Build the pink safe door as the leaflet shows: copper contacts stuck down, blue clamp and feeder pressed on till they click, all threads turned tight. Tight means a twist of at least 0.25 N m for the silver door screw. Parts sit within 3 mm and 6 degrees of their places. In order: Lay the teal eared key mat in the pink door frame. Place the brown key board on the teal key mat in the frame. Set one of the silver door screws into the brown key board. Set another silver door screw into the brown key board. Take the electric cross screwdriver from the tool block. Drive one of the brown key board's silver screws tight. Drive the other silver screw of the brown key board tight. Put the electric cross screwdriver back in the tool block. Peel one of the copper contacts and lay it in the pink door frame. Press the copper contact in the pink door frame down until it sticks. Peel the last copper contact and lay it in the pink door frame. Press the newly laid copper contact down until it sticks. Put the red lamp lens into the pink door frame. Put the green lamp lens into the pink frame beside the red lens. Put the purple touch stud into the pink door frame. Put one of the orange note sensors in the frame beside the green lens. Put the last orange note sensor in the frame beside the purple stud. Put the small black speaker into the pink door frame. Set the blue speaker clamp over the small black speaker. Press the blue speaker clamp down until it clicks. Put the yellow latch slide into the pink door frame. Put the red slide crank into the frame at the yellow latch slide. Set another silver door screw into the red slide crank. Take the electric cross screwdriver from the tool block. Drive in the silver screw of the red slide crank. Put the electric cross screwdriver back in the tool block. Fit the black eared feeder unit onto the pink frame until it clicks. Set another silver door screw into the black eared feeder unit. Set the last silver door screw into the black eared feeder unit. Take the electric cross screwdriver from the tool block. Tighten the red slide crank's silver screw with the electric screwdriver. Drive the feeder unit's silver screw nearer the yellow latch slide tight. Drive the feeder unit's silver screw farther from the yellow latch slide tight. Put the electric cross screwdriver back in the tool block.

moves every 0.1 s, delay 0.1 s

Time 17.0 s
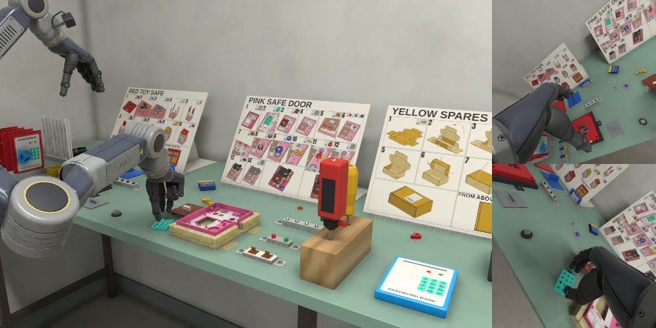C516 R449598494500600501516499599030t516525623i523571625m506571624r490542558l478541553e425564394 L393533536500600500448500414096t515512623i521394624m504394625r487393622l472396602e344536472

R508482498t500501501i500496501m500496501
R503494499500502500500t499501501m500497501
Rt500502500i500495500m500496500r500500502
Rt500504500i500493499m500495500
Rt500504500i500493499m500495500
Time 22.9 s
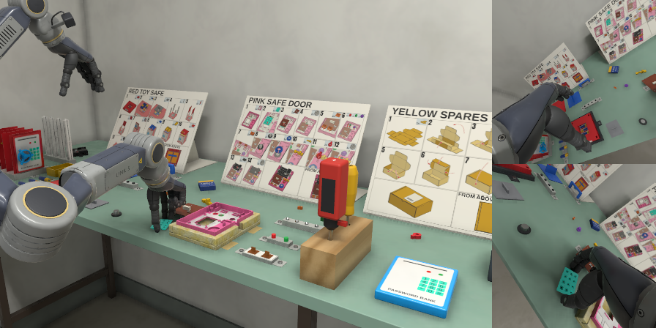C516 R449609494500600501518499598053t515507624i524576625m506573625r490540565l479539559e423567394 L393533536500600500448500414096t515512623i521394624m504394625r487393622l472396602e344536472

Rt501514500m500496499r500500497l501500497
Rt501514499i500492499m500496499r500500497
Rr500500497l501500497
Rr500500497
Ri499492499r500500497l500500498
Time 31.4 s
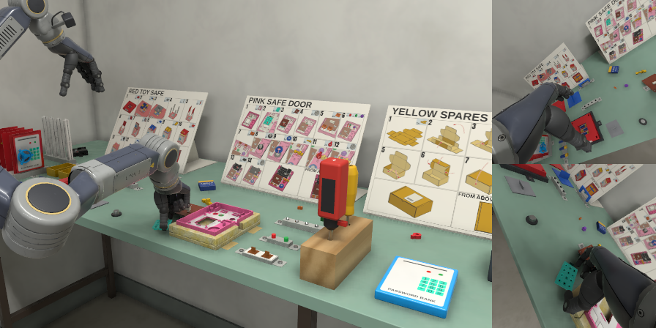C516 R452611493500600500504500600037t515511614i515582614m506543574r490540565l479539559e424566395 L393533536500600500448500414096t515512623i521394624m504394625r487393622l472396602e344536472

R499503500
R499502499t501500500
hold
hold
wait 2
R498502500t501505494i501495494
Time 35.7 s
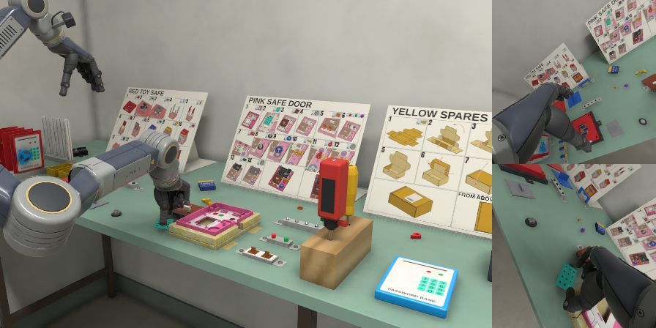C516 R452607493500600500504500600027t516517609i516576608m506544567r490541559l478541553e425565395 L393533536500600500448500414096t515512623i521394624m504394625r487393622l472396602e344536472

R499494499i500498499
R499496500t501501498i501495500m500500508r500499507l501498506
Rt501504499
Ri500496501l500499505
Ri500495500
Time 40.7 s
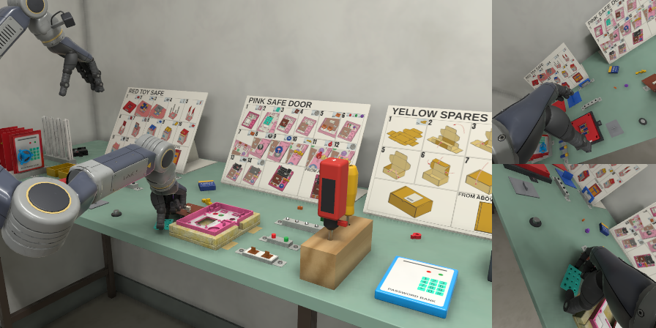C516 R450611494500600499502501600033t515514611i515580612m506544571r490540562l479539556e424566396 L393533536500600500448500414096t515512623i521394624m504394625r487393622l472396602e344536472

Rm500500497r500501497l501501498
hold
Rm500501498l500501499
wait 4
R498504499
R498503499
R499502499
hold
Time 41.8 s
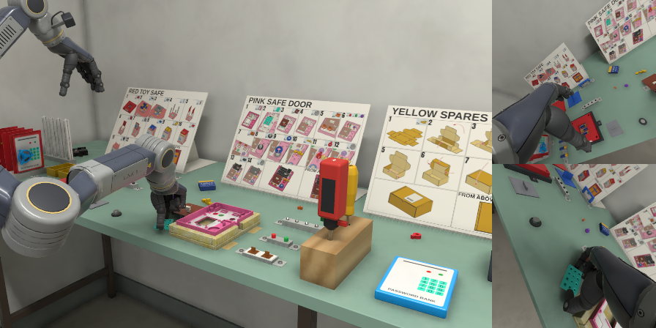C516 R450611494500600499502501600033t515514611i516580612m506545566r490541559l478541553e424566396 L393533536500600500448500414096t515512623i521394624m504394625r487393622l472396602e344536472

R498501499
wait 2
R499500499r500501499
hold
Rt500503500i500496499
R498500499t500503499
R498499500
R499498500
R499497499m500500499
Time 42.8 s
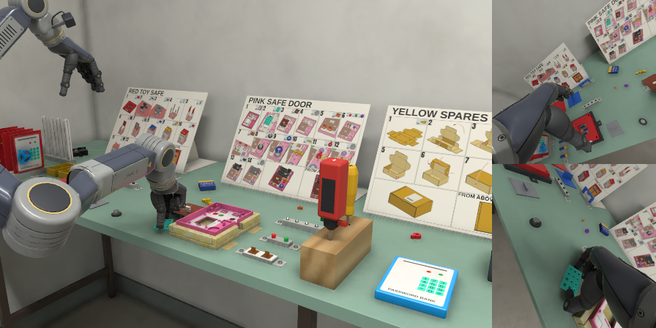C516 R450611494500600499502501600032t515514611i515579612m506545566r490542558l478541553e424566396 L393533536500600500448500414096t515512623i521394624m504394625r487393622l472396602e344536472

R499496499t500504500i501496499r500500499l500500499
R499495500m500500498r500501498l500501498
R499495500t500504499m500500498
R498494500
R498494500m500500499
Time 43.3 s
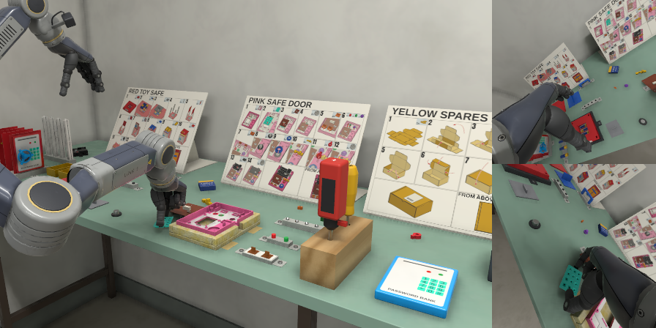C516 R450609494500600499502501600032t515514611i516579612m506545564r490543557l478542552e424565396 L393533536500600500448500414096t515512623i521394624m504394625r487393622l472396602e344536472

R499495499
R499496499
R499496500
hold
hold
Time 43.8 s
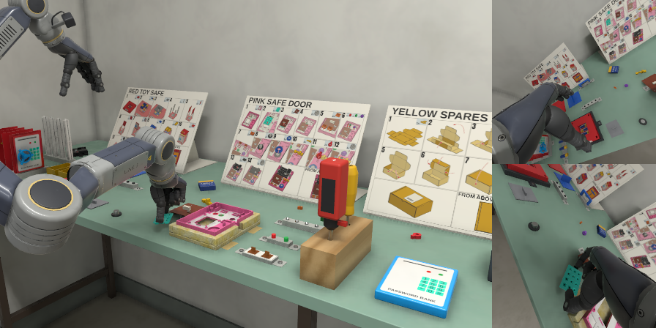C516 R450607494500600499502501600032t515514611i516579612m506545563r490543557l478542551e425565396 L393533536500600500448500414096t515512623i521394624m504394625r487393622l472396602e344536472

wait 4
R499500499
hold
hold
hold
R498498500
R498497500
R499495500
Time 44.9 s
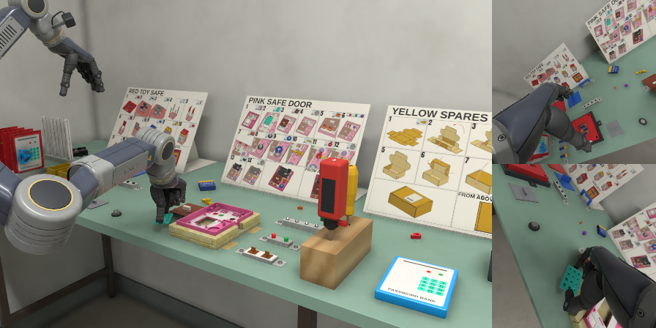C516 R450607494500600499502501600032t515514611i516579612m506545563r490543557l478542551e425565396 L393533536500600500448500414096t515512623i521394624m504394625r487393622l472396602e344536472

R499492499
R498487499e505492500
R500483499500501500500
R504479499500504500500
R507477499500507501500
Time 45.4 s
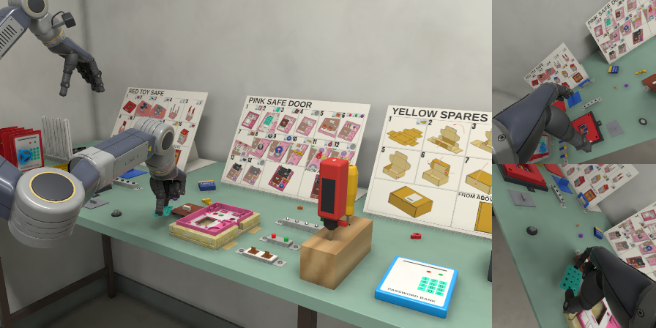C516 R451600493500600499505501600032t515514611i516579612m506545563r490543557l478542551e427561396 L393533536500600500448500414096t515512623i521394624m504394625r487393622l472396602e344536472

R512479497499511502500
R516483496499513502500
R519489496500514501500
R521495495500514501500
R523499494499514502500e503493502
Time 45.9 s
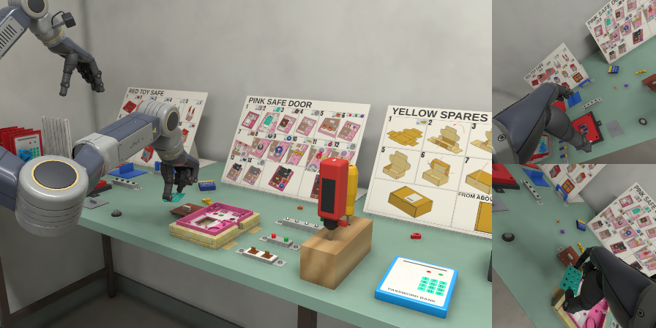C516 R462593491496600499531503595032t515514611i516579612m506545563r490543557l478542551e429557396 L393533536500600500448500414096t515512623i521394624m504394625r487393622l472396602e344536472

R524500495499514502500e504492503
R524501495500514501500e503494503
R524501494500514501500
R522504494500513501500
R518508495500511501500
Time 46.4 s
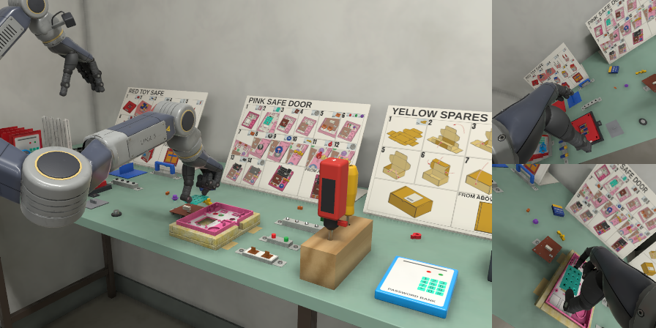C516 R474594489492600499552505585032t515514611i516579612m506545563r490543557l478542551e430554397 L393533536500600500448500414096t515512623i521394624m504394625r487393622l472396602e344536472

R511513497500507501500
R504515499500503500500
R499513500
R498509500
R498505499
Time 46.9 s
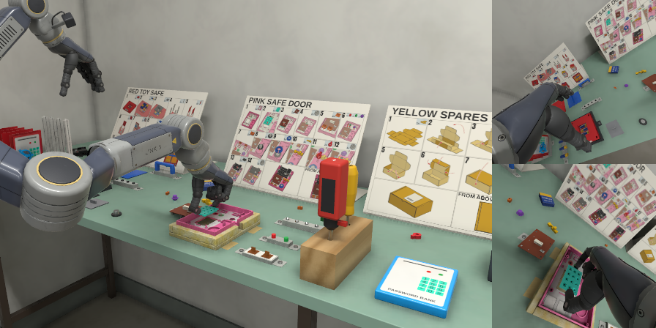C516 R477601488491600500557505582032t515514611i516579612m506545563r490543557l478542551e429557398 L393533536500600500448500414096t515512623i521394624m504394625r487393622l472396602e344536472

hold
R499499500
R499499500
Rt501504500i500496499m500500499r500500499l500500499
hold
hold
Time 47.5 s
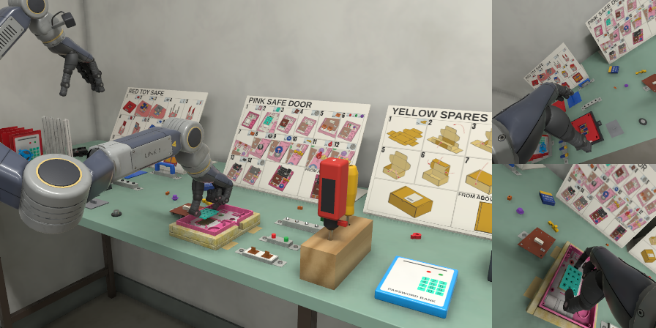C516 R477602488492600500557505582032t516514611i515578611m506545562r490543556l478542551e429557398 L393533536500600500448500414096t515512623i521394624m504394625r487393622l472396602e344536472

R499501499
R499503499
R499504500
R498503500501500499500
R498502500
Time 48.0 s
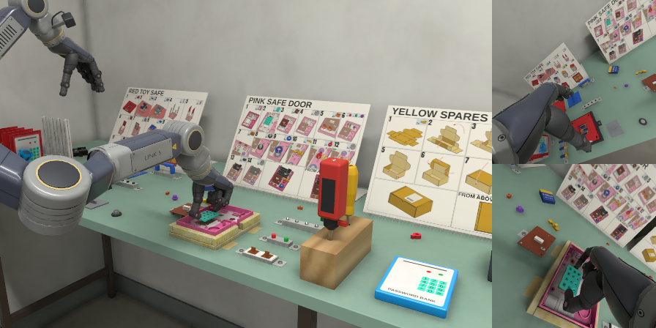C516 R477604488492600500557504582032t516514612i515578611m506545562r490543556l478542551e428559398 L393533536500600500448500414096t515512623i521394624m504394625r487393622l472396602e344536472

hold
hold
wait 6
R499499499499501500500
hold
R499499499500500500500
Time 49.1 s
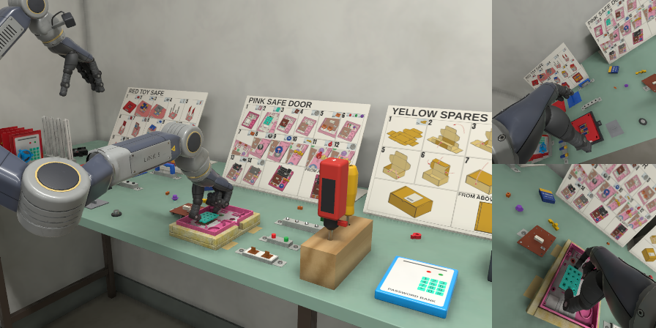C516 R477604488492600500558505581032t516514612i515578611m506545562r490543556l478542551e428559398 L393533536500600500448500414096t515512623i521394624m504394625r487393622l472396602e344536472

Rt499504499
hold
hold
R498500500
R498501500
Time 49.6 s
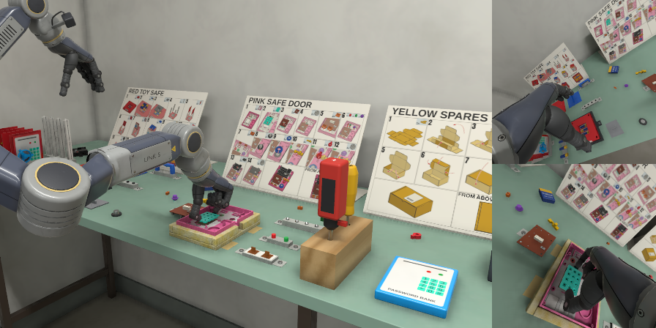C516 R477604488492600500558505581032t515514611i515579611m506545562r490543556l478542551e428559398 L393533536500600500448500414096t515512623i521394624m504394625r487393622l472396602e344536472

R498501500
R499502500
R499502500
R498502500500499500500
R498501499
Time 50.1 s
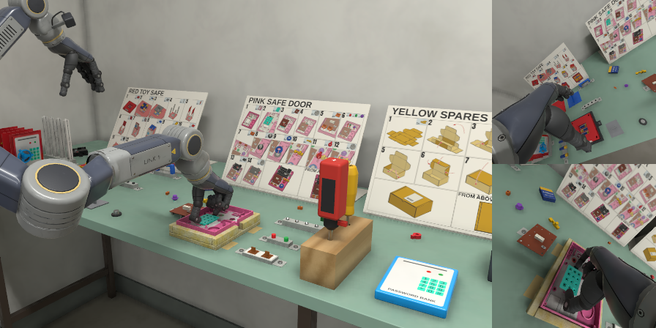C516 R477606488492600500557505582032t515514611i515579611m506545562r490543556l478542551e428559398 L393533536500600500448500414096t515512623i521394624m504394625r487393622l472396602e344536472

R499500499
hold
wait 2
Rt500502500i500498500
R499498500t500501500i500500501
R499497500t500499502i500502502
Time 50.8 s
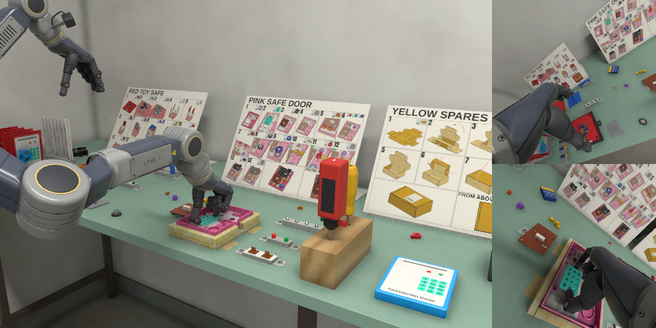C516 R477606488492600500557505582032t515514611i515579612m506545562r490543556l478542551e428560398 L393533536500600500448500414096t515512623i521394624m504394625r487393622l472396602e344536472

R498496500t500497505i500503505
R498496499t500496506i500504506
R499496499
Ri500502503
Rt500499501i500502502
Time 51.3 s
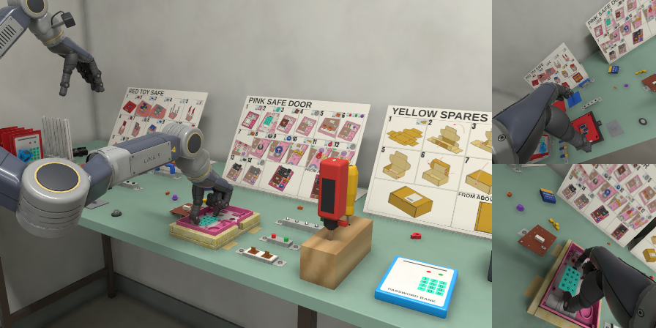C516 R477604488492600500557504582038t515510618i515581619m506545562r490543556l478542551e428559398 L393533536500600500448500414096t515512623i521394624m504394625r487393622l472396602e344536472

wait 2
R498500500i499503500
R498498500
R498493500i499503500
R499488500
R499482499t500499500i500501500m500499505r500498504l501499504e505490500
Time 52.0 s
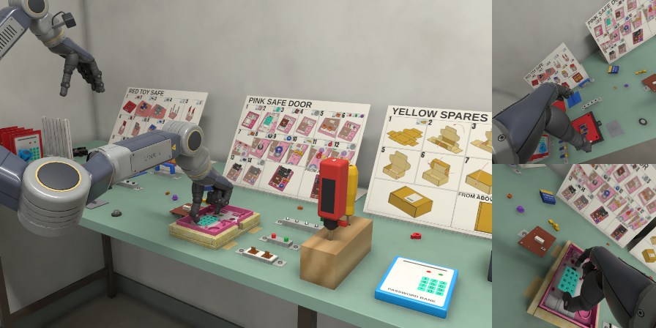C516 R477602488492600500557505582040t515510618i514584619m506545562r490543556l478542551e429558398 L393533536500600500448500414096t515512623i521394624m504394625r487393622l472396602e344536472

R498478499m500499506r500499504l500499503e505488499
R498482499m500501507r500498507l501498505
R499489500t500499499m500500506l500499502
R499495500m500500505r500500504l500500502
Rr500500502l500500502
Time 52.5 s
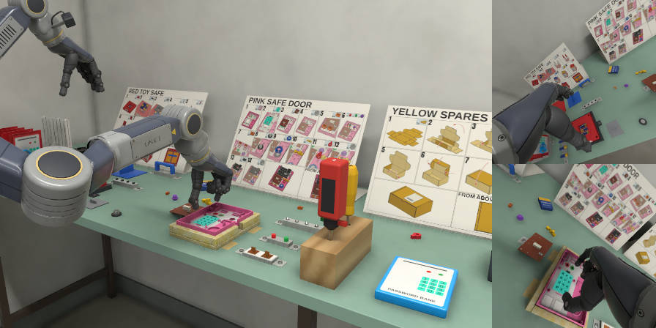C516 R477595488492600500557505582041t515509618i515585619m506544572r490540563l478540556e430554398 L393533536500600500448500414096t515512623i521394624m504394625r487393622l472396602e344536472

Rm500500502r500500502
hold
Rr500500501l500500502
hold
Rl501500501
Rl501500501
R499495500
R499476500
R498460500
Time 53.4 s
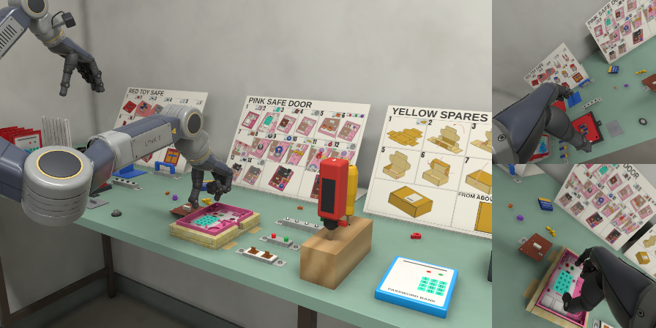C516 R477593488492600500557505582041t515508617i515585619m506544574r490540566l479540560e431553398 L393533536500600500448500414096t515512623i521394624m504394625r487393622l472396602e344536472

R498469499
hold
hold
hold
B501500500
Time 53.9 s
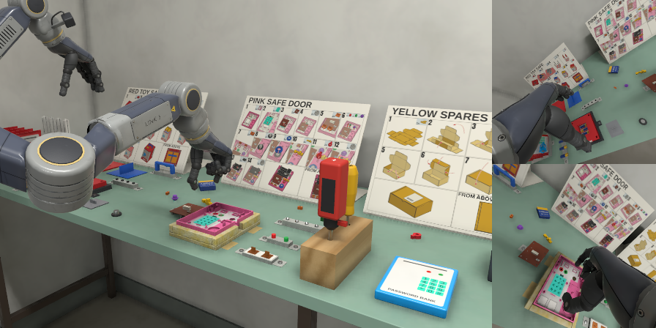C516 R477583488492600500557505582041t515508617i515585619m506544574r490540566l479540560e432549398 L393533536500600500448500414096t515512623i521394624m504394625r487393622l472396602e344536472

B507497498
B519491493
B532485489
B540482487
B543480486
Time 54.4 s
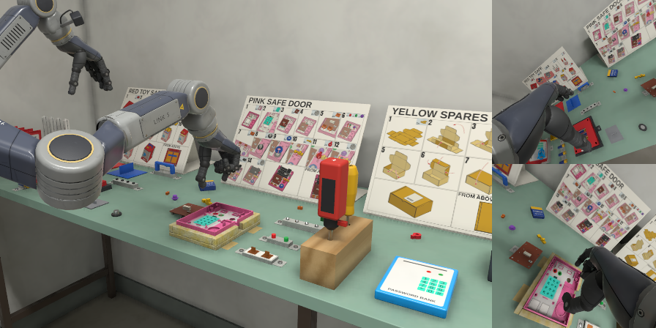C516 R487583490492600500559504581041t515508617i515585619m506544574r490540566l479540560e443549403 L404533539500600500446500416096t515512623i521394624m504394625r487393622l472396602e357536478

R499499500 B541481486
B534484488
B522490492
B509496497
hold
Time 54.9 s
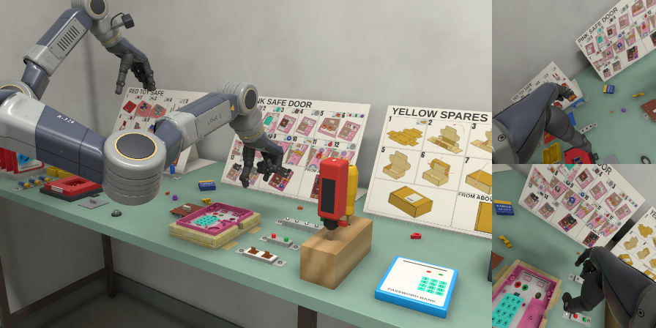C516 R508584493491600500562505578041t515508617i515585619m506544574r490540566l479540560e456549406 L427533547499600500443499418096t515512623i521394624m504394625r487393622l472396602e373536485

hold
hold
hold
hold
hold
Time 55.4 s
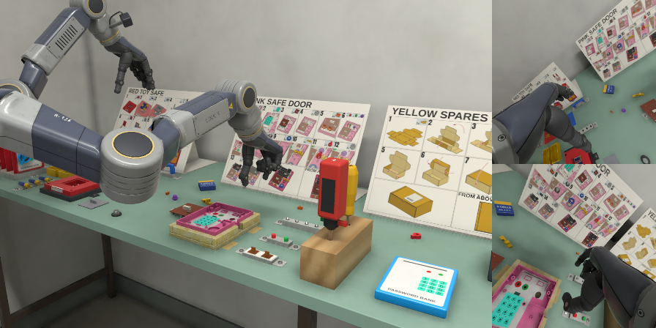C516 R507584493492600500562505578041t515508617i515585619m506544574r490540566l479540560e456549407 L426533546499600500443499418096t515512623i521394624m504394625r487393622l472396602e373536486

hold
hold
hold
R488502505500500499500t500502497i501497494
R476506511500499498500t501511489i502489488
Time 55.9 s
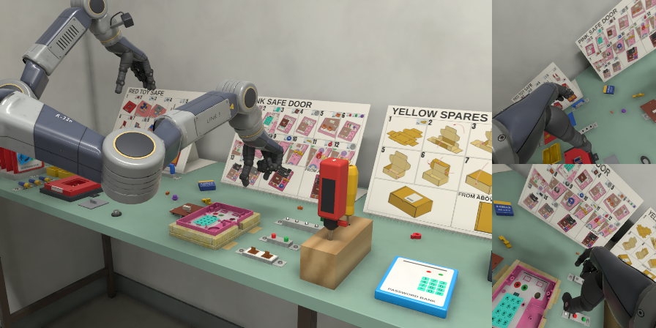C516 R505584494492600501562504578040t515509617i515584618m506544574r490540566l479540560e456550406 L426533546500600500443500418096t515512623i521394624m504394625r487393622l472396602e373536486

R465509515500498498500t501511490i501489490
R458509518500498498500t501510493i501491495e496510502
R455511520500499497500t501508498i501494499e497509505
R456512520500499497500t501509500i501495500
R457514519500498497500t501507500i501495500
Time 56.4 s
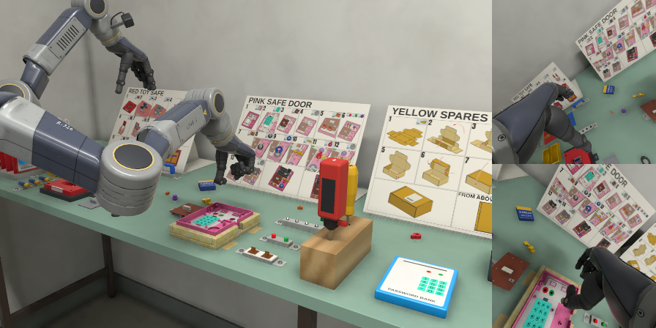C516 R484590504497600500560501580016t517525607i517569608m506544574r490540566l479540560e454556408 L426533546500600500443500418096t515512623i521394624m504394625r487393622l472396602e373536486

R461516517500498498500t500502500i500499500
R472515512499499498500t500500498i501493497m500500499r500500499l500500499
R485511506t500498500i500497500m500499500r500500501l500499500
R493506502500499500500t500501499i500497499r499500500
Rt501512496i502490496m500500498r500500498l500500498
